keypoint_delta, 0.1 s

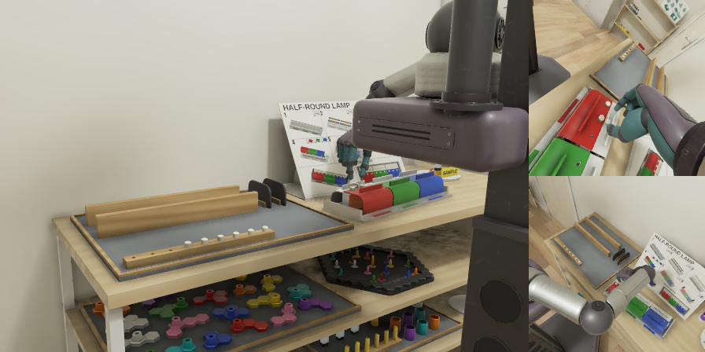R 245 270 1243, -2 100 -2, -76 -3 -66, 17, tips 15 24 124, 15 70 125, 6 43 74, -10 40 66, -21 39 59. Base. Camera 369, 0 22 98, 100 -1 0

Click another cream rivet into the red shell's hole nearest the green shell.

R499508500493500496503499499t500500500i500500500m500500500r500500500l500500500
